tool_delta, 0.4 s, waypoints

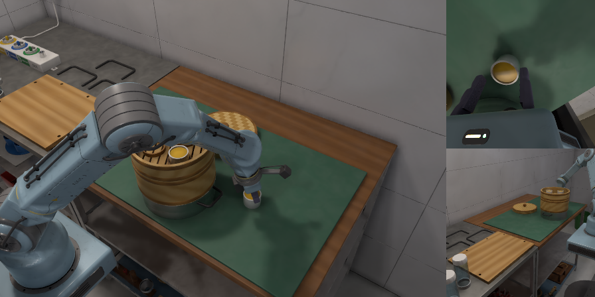R 66 798 669, 22 97 5, 21 0 -98, 63. Camera 865, -2 68 73, 100 3 0

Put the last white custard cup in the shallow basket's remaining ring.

R494496525499501500500
